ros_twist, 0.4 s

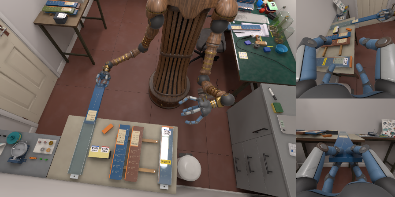R 439 -738 17, 99 -7 10, 1 -74 -67, 24, tips 0 -23 174, 18 -2 175, -2 21 174, -20 1 174. L 742 16 296, 23 -87 -43, -83 -41 38, 120, tips 0 70 179, 69 0 179, 0 -69 179, -69 0 179. Base. Camera 1120 -207 1262, -43 -4 -90, -10 100 0

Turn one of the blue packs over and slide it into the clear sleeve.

right_twist: {linear: {x: 0.205, y: -0.003, z: -0.010}, angular: {x: 0.00, y: 0.00, z: 0.00}}
right_gripper: {position: 0.009}
right_thumb: {thumb_x: 0.000, thumb_y: 0.000, thumb_z: 0.000}
right_index: {index_x: 0.000, index_y: 0.000, index_z: 0.000}
right_middle: {middle_x: 0.000, middle_y: 0.000, middle_z: 0.000}
right_ring: {ring_x: 0.000, ring_y: 0.000, ring_z: 0.000}
left_twist: {linear: {x: 0.001, y: 0.000, z: -0.001}, angular: {x: 0.00, y: 0.00, z: 0.00}}
left_gripper: {position: 0.120}
left_thumb: {thumb_x: 0.000, thumb_y: 0.000, thumb_z: 0.000}
left_index: {index_x: 0.000, index_y: 0.000, index_z: 0.000}
left_middle: {middle_x: 0.000, middle_y: 0.000, middle_z: 0.000}
left_ring: {ring_x: 0.000, ring_y: 0.000, ring_z: 0.000}
cmd_vel: {linear: {x: 0.000, y: 0.000}, angular: {z: 0.000}}
